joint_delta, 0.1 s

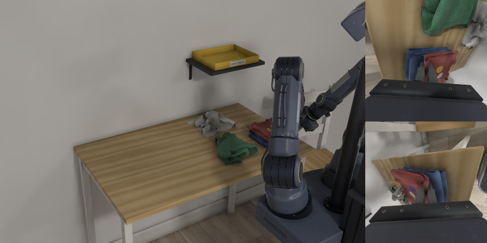R joints 24 17 9 131 10 -2 -119, 437 -250 72, 54 18 -82, -84 11 -53, 7. L joints -54 52 -5 103 -71 30 22, 437 -138 73, 54 -12 -83, 84 7 54, 7. Torso joints 436. Base. Camera -709 1064 985, 75 -47 -47, -52 -85 2

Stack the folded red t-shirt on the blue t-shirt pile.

R503501504508500483502499 L488501491506490498522499 B500500500
